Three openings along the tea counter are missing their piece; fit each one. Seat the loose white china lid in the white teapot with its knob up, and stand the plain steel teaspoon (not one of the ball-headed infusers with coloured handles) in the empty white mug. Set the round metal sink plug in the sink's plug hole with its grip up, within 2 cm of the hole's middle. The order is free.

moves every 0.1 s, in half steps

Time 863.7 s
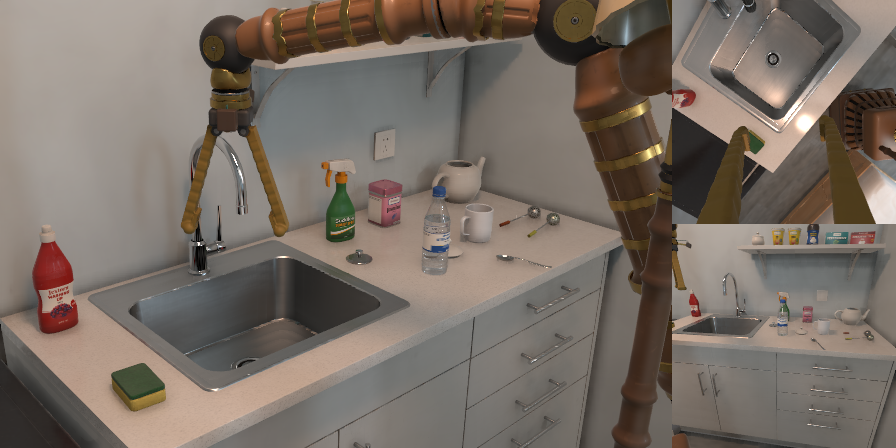C520 R457616563500600500600500496140

R500500500500500500460
R509506518502502501460
R522518545503502499460
R534528569505504498500
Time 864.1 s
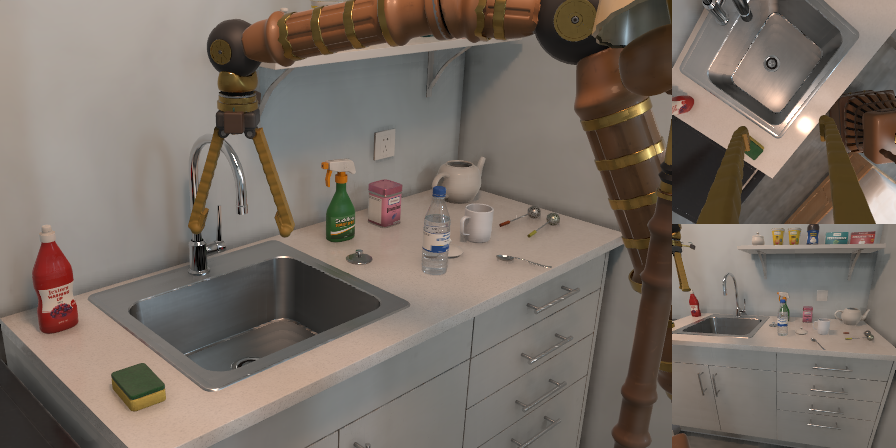C520 R460618570500600501600500495140

R539534586508506497500
R541536594510506498460
R543538595510506498460
R544538593510504498460
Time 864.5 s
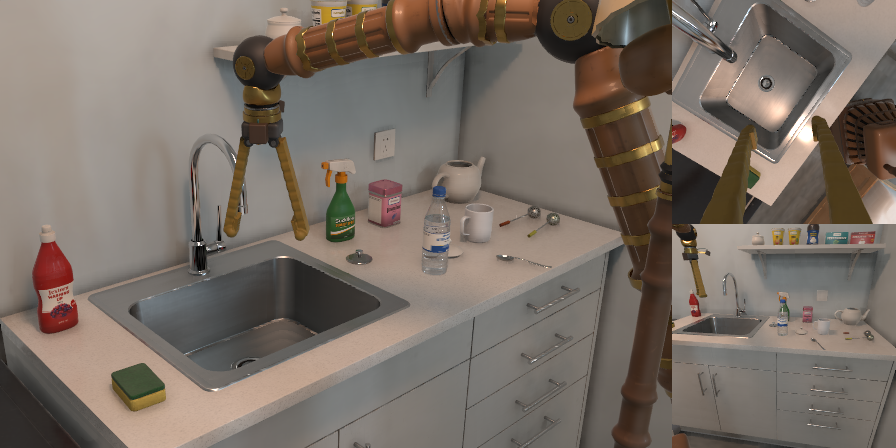C520 R470627590501600506600499490108

R543538595510504498460
R543538595510506498460
R543538595510506498460
R543536595510506498460
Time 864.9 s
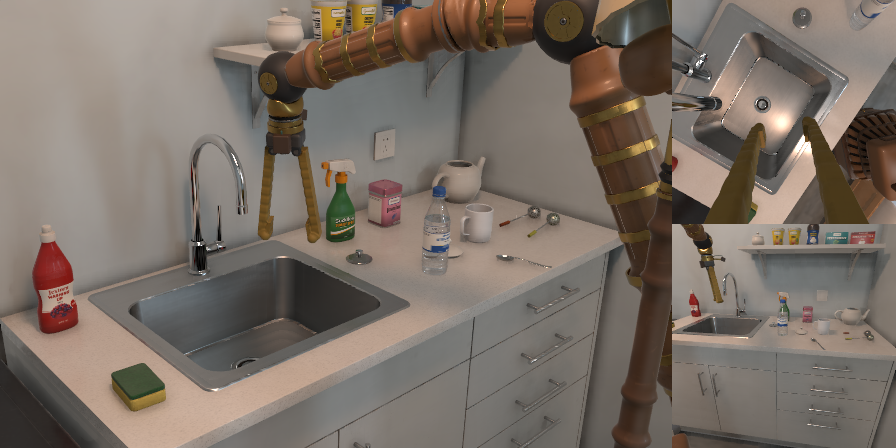C520 R479635611502599511599499486072

R544538593511506497466
R544538593513506498500
R543538595510506498500
R543536595510504498500
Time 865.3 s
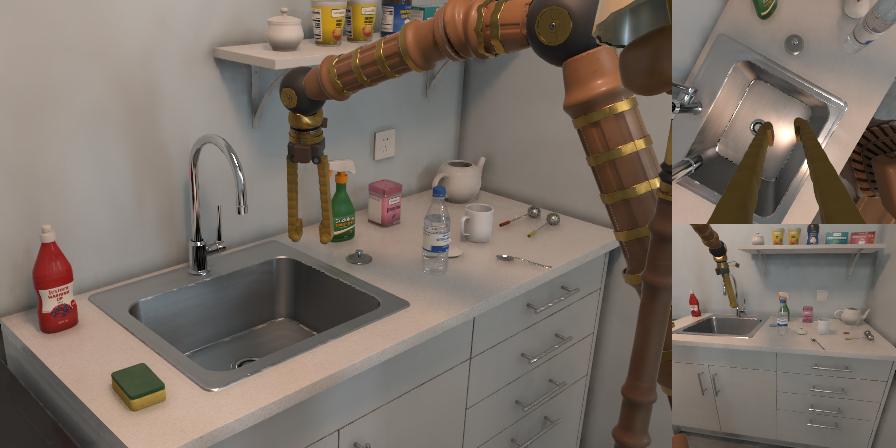C520 R489644631504599516598499482042

R541538594510504498500
R541536594510506498500
R543538595511506497500
R543536595513506498500
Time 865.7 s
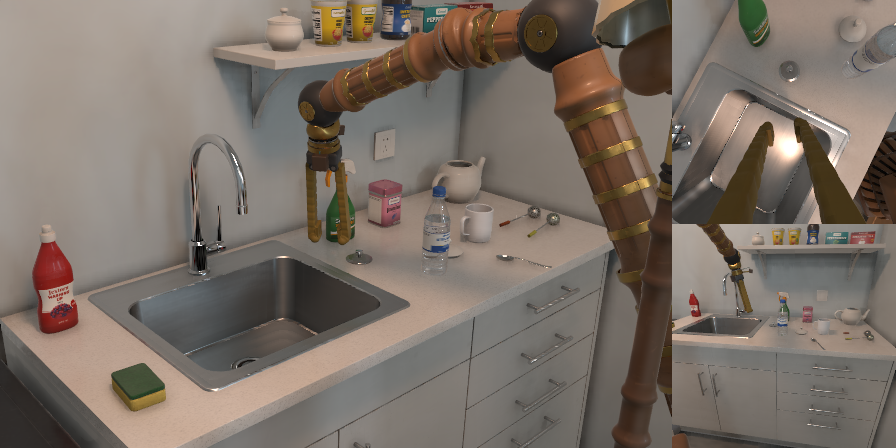C520 R499652652506597522598499478042

R541536594512506499500
R543536595510506498500
R544536593510506498500
R543538595510504498500
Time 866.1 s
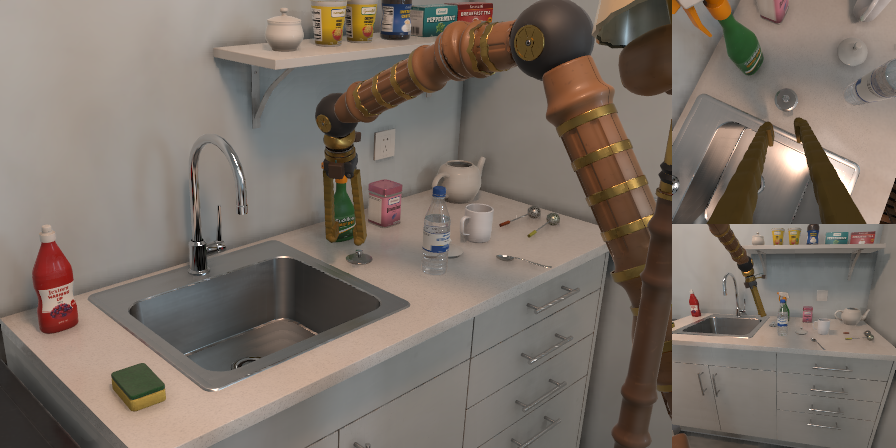C520 R509660672508596527596500473042

R544538593510504498500
R538534583510506498500
R530526568510504498500
R518516543507502499500
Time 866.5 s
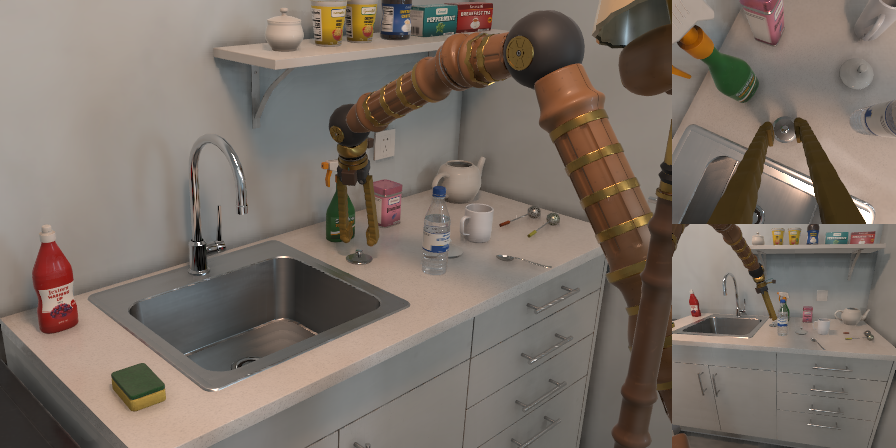C520 R517667689510594531596500471042

R507506517
R501498503
hold
R498500499501500498497
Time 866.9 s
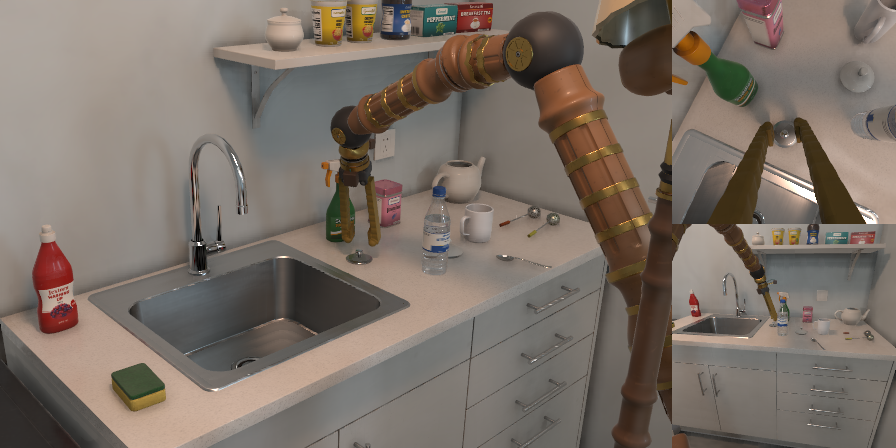C520 R517668690510594532595500470042

R498510499
R497526501
R497534501
R498532499
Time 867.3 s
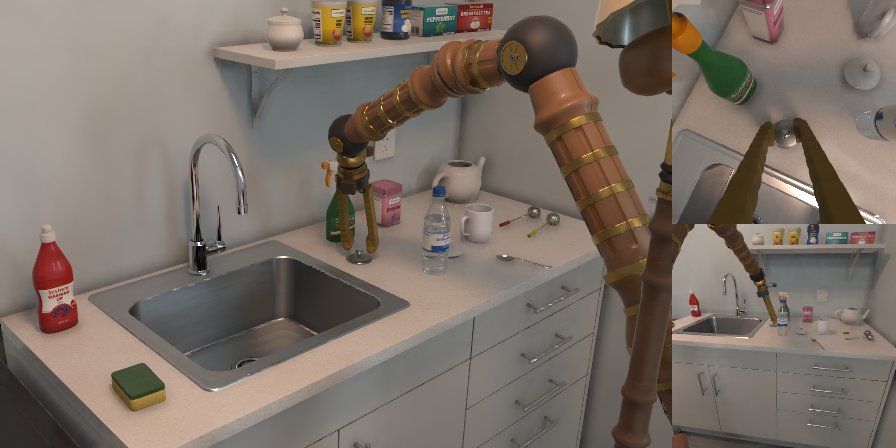C520 R517673690511594532595500470039

R500524500502500501490
R500516500
R500508500
hold
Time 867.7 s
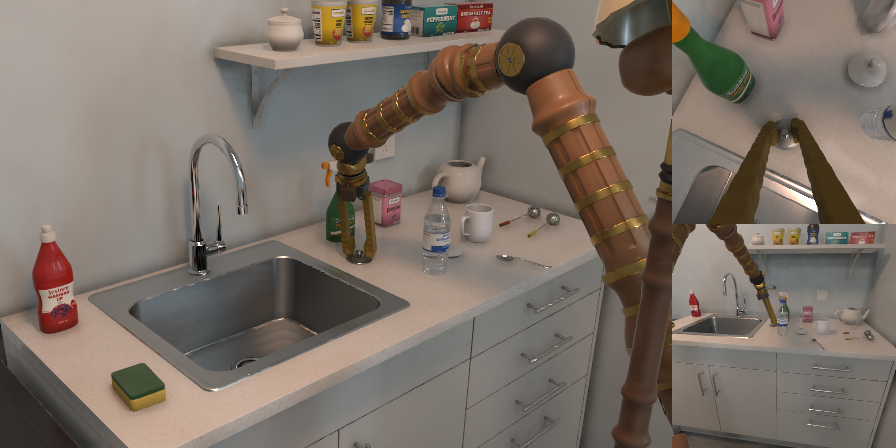C520 R516676690510594533595500470030

R500500500500500500471
hold
hold
hold
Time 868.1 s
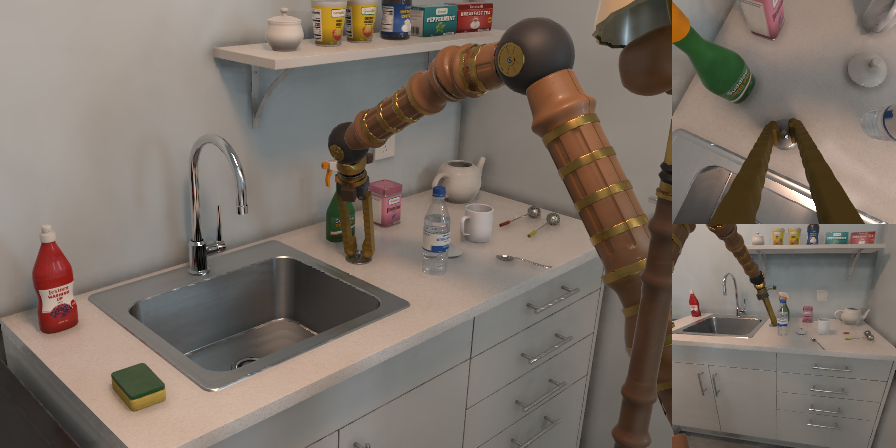C520 R516676690510594533595500470019

hold
hold
hold
hold
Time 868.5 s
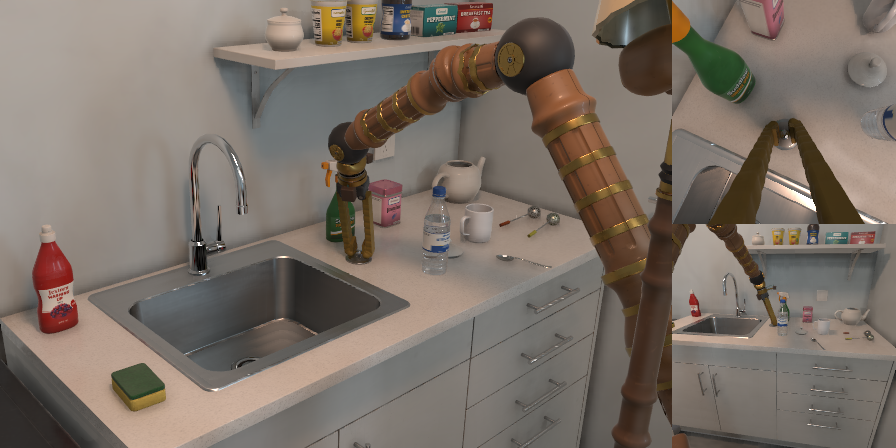C520 R516676690510594533595500470019

R491478486
R476458467
R457460444
R441476424
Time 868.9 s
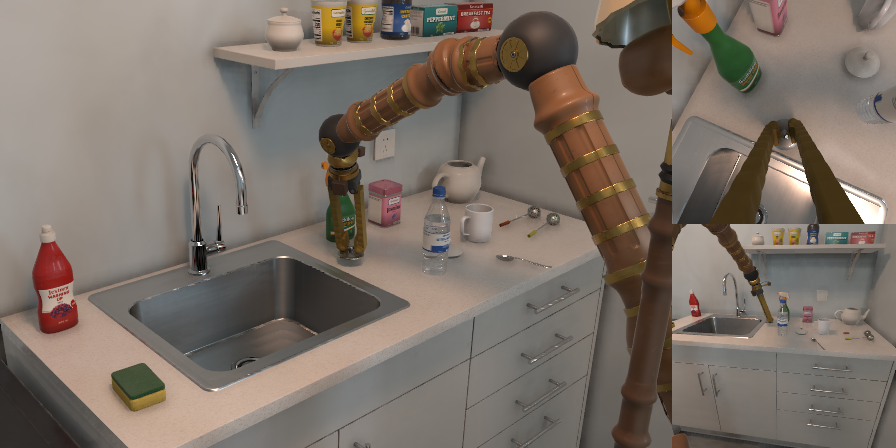C520 R509670681510594534595500470019

R434482414
R434488411497500501500
R432496410
R433506413
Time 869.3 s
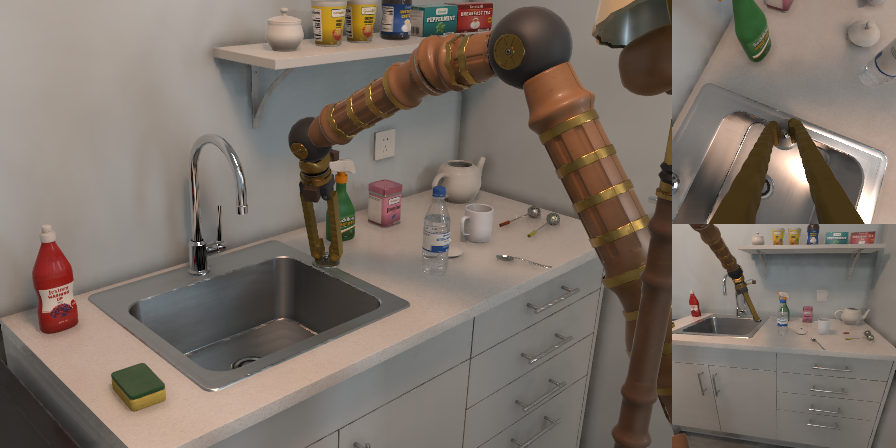C520 R494668662511594534595500470019

R438522416
R443540418
R449558426
R451572434
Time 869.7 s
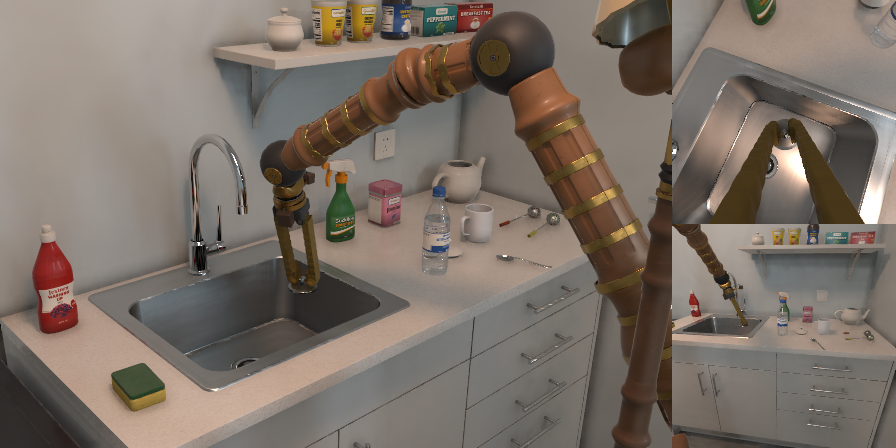C520 R482678645511594533595500470019

R454582442
R452584450
R444582457
R437582465
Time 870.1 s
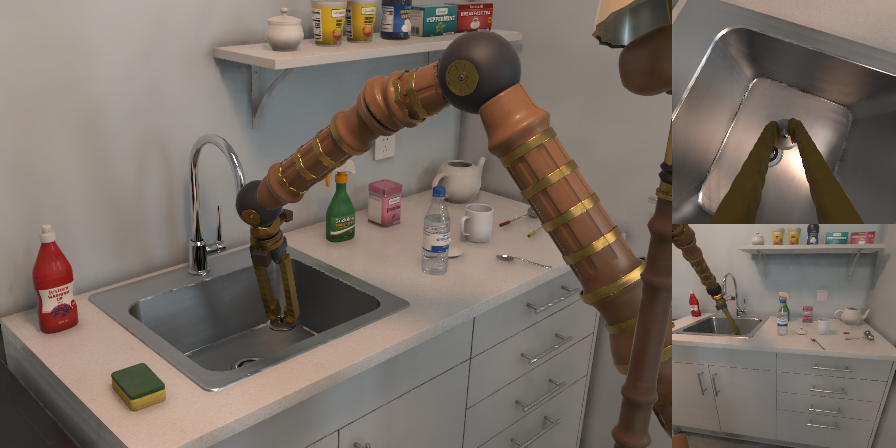C520 R470697635511594533595499470019

R432580471
R429576476
R438562481
R453548487
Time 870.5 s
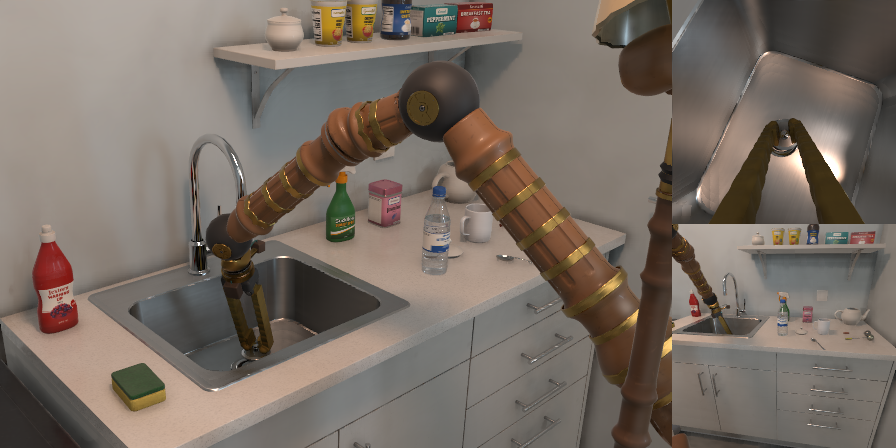C520 R456712630511594533595499470019

R474526493
hold
R500498500
R500498500
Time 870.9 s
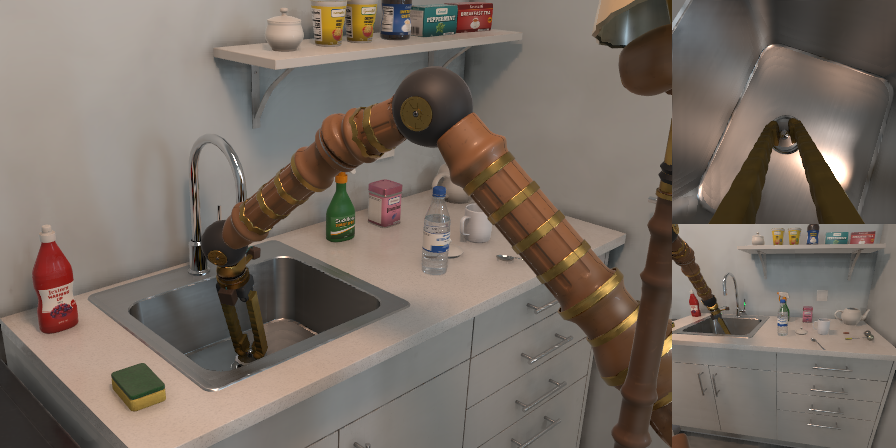C520 R454714630510594533595500470019

R500500500
R501508498
R501516498
R501518498
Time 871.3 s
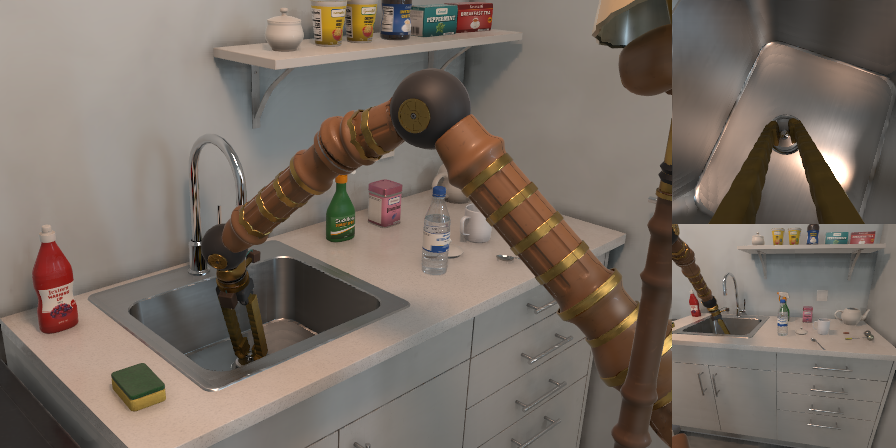C520 R454717629510594533595500470019

R500514500
R500510500
R500508500
R500506500
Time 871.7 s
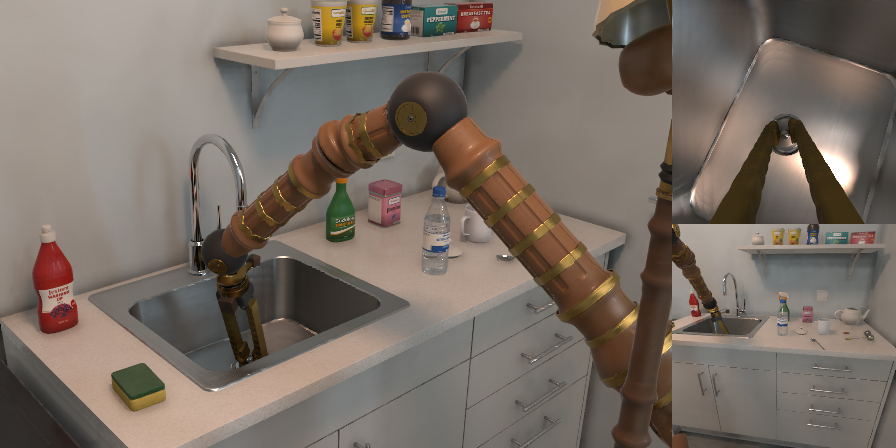C520 R454719629510594533595500470019

hold
hold
R502500501500500500510
R502498501
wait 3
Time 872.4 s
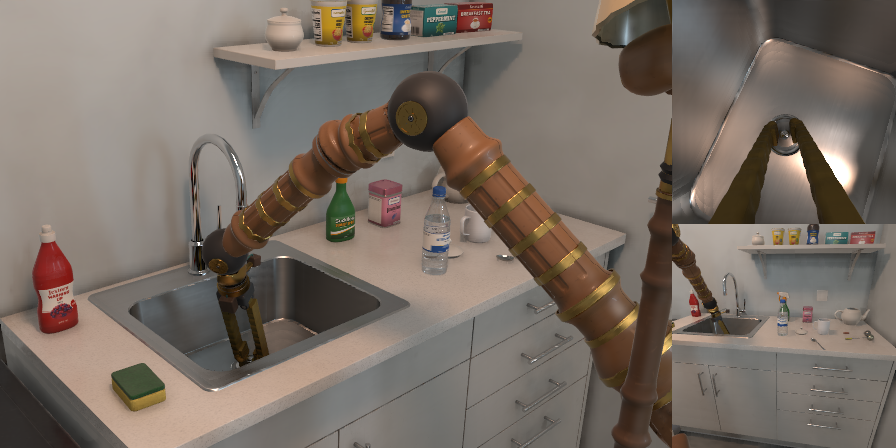C520 R454719630510594533595500470028

hold
R500498500
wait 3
R505468498499502502505
R514436494497506505504
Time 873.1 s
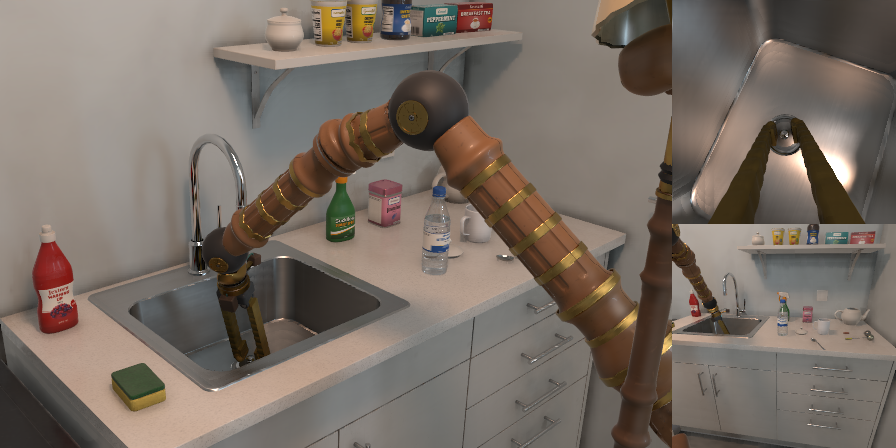C520 R454716629510594532595500469029

R538422497494512511500
R563426501492518516503
R575426503491520518500
R580428506489522517497
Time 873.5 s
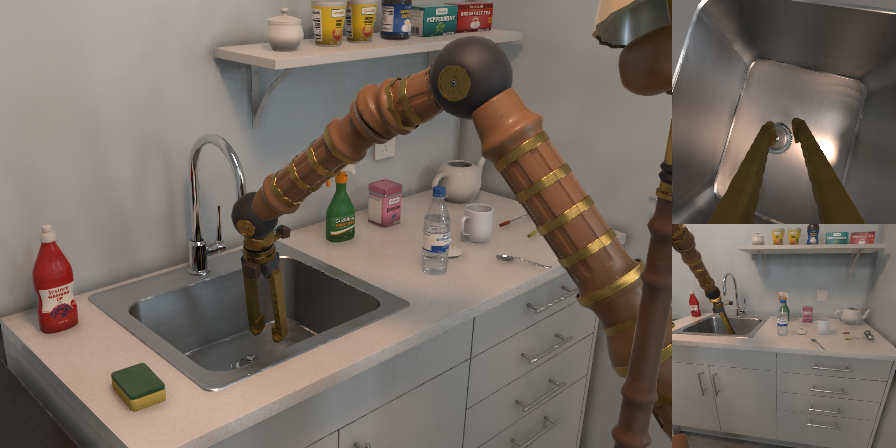C520 R466700629503596527590509458032

R582432507489522517500
R585434506488522519500
R587438507488522519500
R587440510489522517500
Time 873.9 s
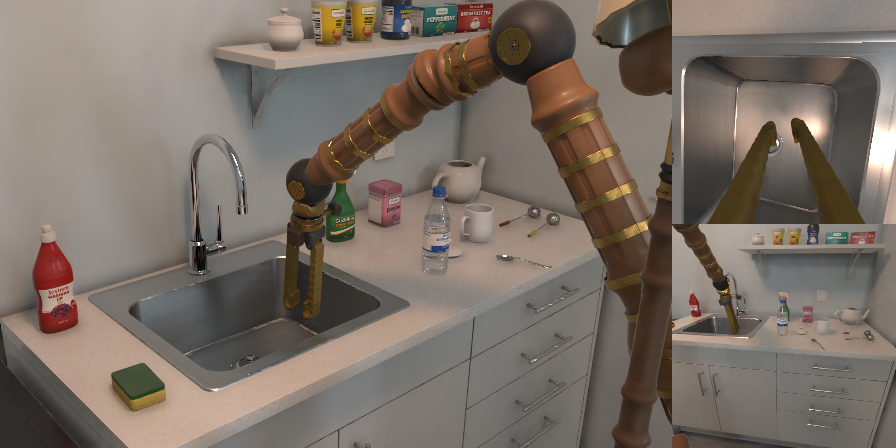C520 R485686630492598520580518443031

R589444511490522515500
R594448511489522517500
R596454512489522517500
R596458514489522517500
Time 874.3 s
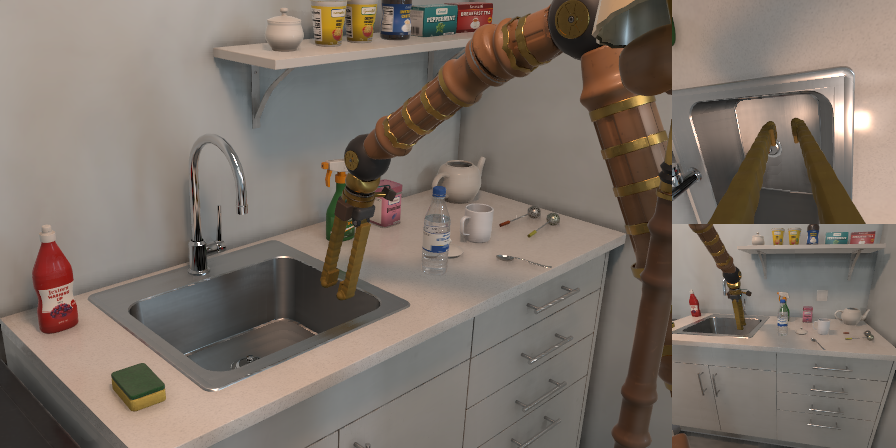C520 R505674632481597515566524429031

R597464517492522516500
R599468518492522516500
R601474519489522517500
R603480520489522517500
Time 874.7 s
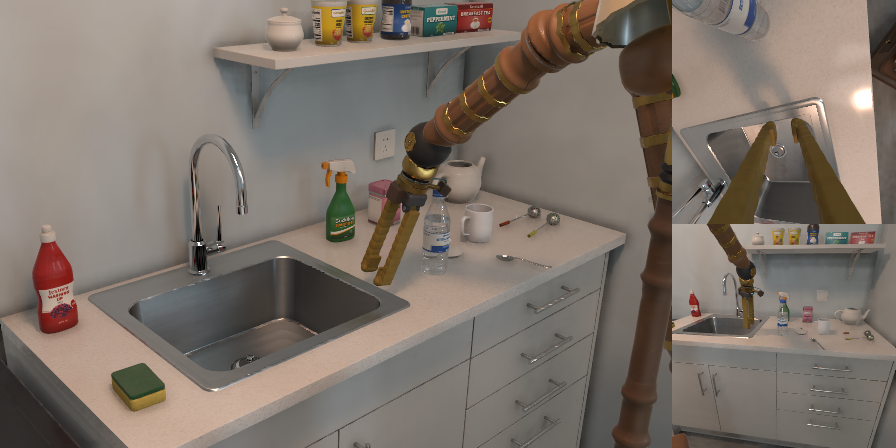C520 R527667636469594512550527417031

R602488522490520515500
R602492524492520516500
R602498529492522516500
R601500530490522515500
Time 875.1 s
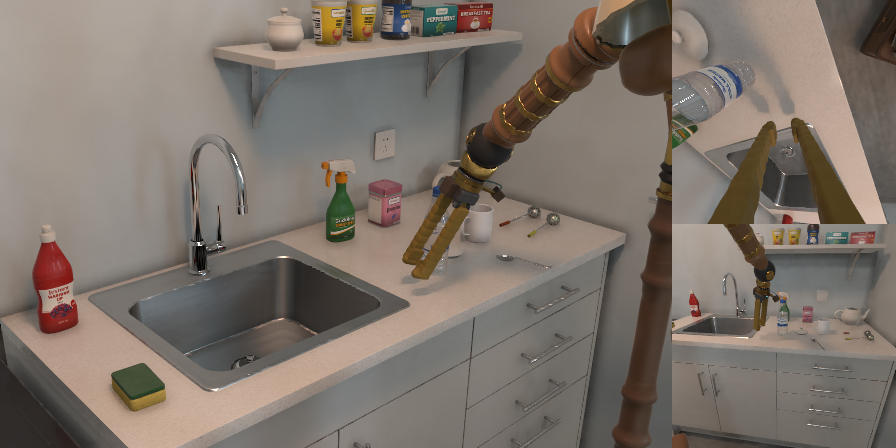C520 R550665641457590511532527409031

R600504534490522515500
R599506536492522516500
R596508541492522516500
R595508547490522515500
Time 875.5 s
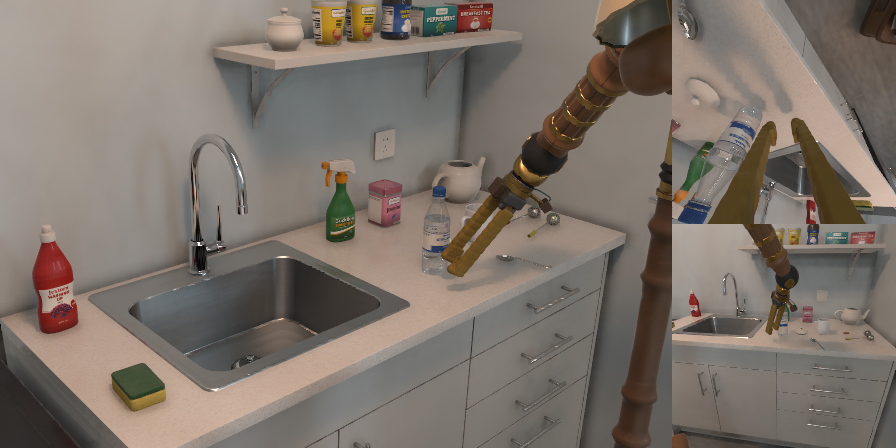C520 R571666649447584513513523403031

R591506554490522515500
R587504559492522516500
R584504564492522516500
R581502569492522516500
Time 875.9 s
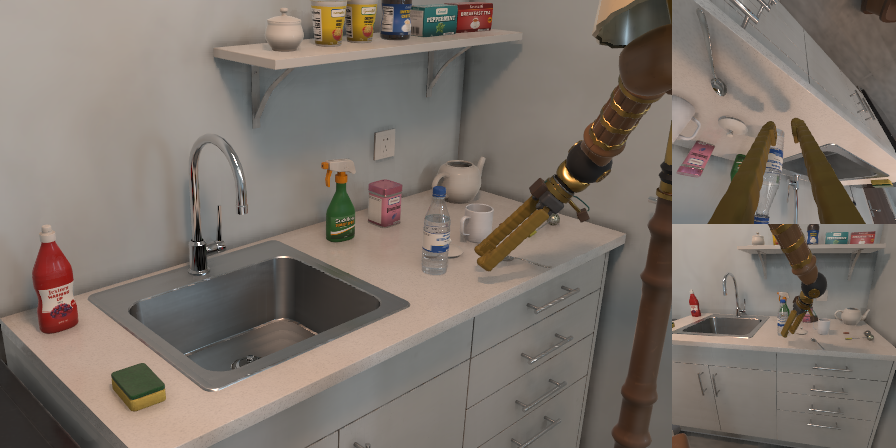C520 R591667662438577516494516401031

R577504572492522516500
R576502574491522518500
R576502574491524518500
R573502572492524516500
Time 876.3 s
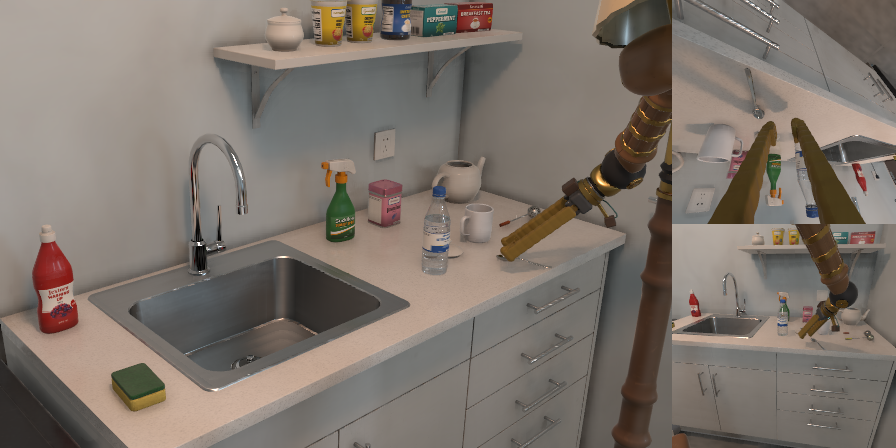C520 R608668678431569521476506403031

R563502560493520514500
R548502546496514512500
R525500526499508506500
R507498508
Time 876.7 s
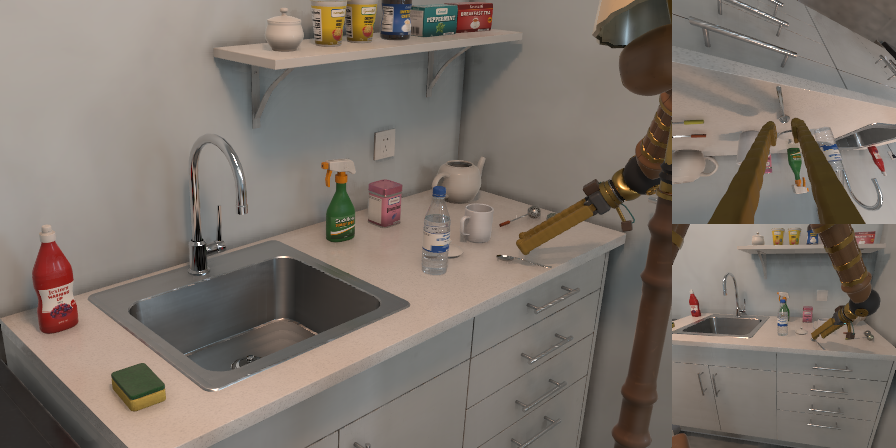C520 R619668688427564526466499406031

hold
hold
hold
hold
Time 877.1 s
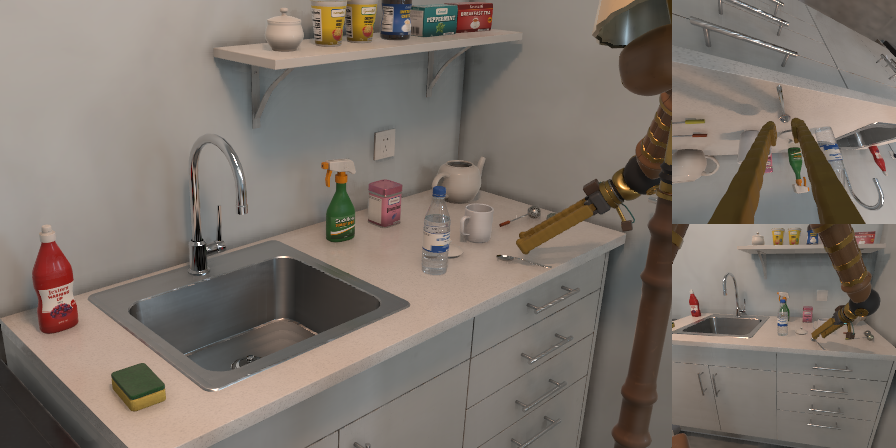C520 R619668688428564526466500406031

R495518497500498500496
R490538497500496500491
R494540499
R498532499500500500486
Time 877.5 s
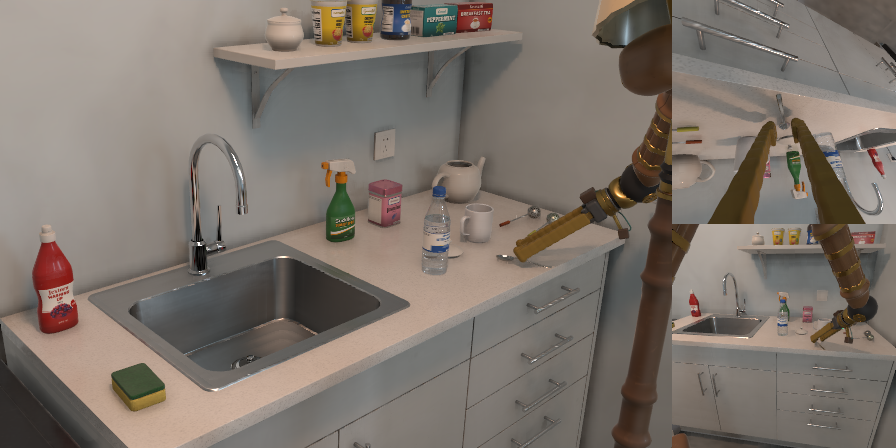C520 R618674687427564525468500405030

R500522500
R502516501
hold
R500506500501500498492
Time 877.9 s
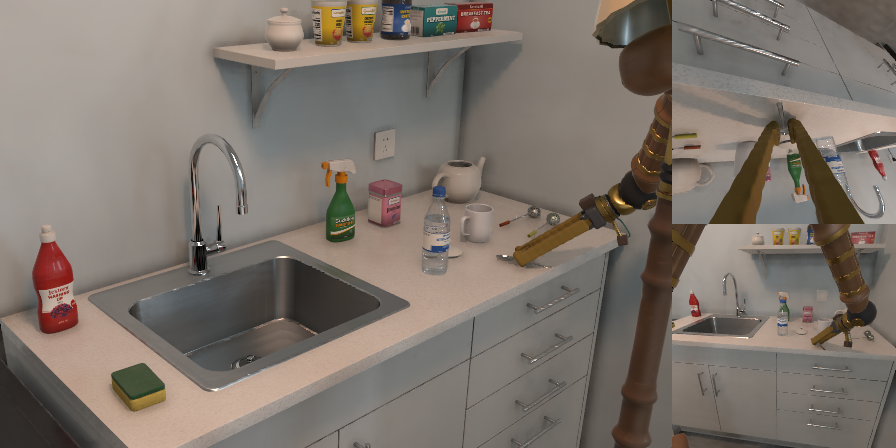C520 R618677687427564525467500405017

R500506500501500498492
R502506501498500499492
R503506504500500500489
hold
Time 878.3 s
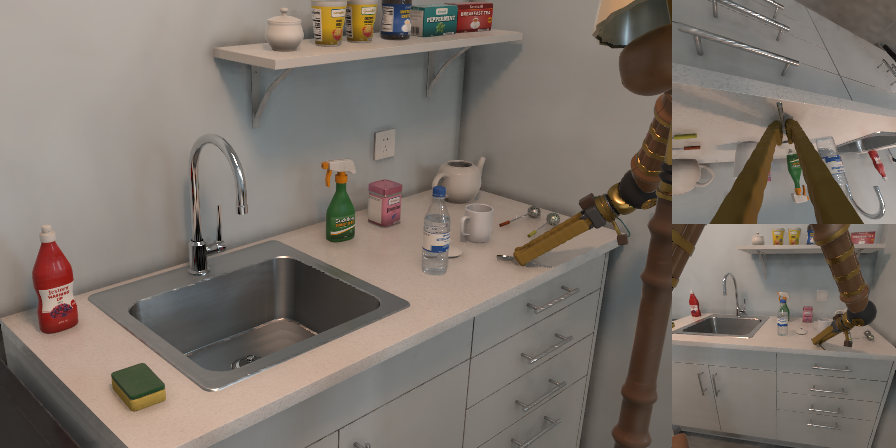C520 R618677687427564525468500405006

hold
hold
hold
R500506500
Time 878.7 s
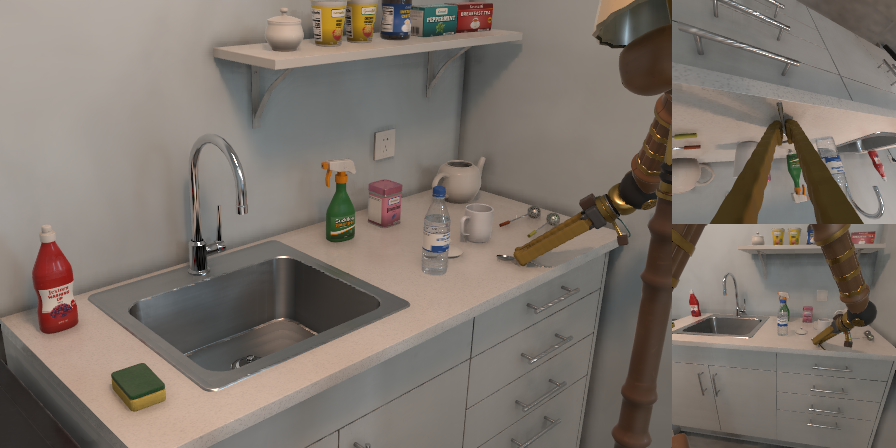C520 R618677687427564525468500405004

hold
hold
R499482502500498496500
R497460505501496489500
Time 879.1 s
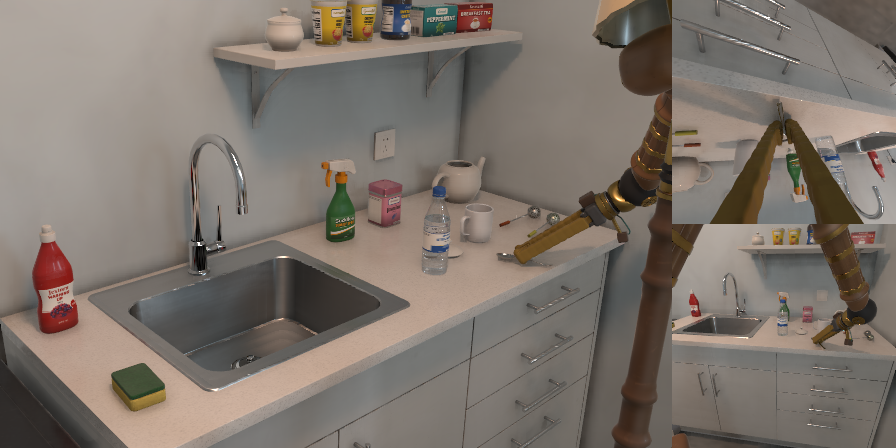C520 R618675688428565524469501405004

R492450511501490480500
R487452516501484471500
R485456519502484467500
R485456524503484468500
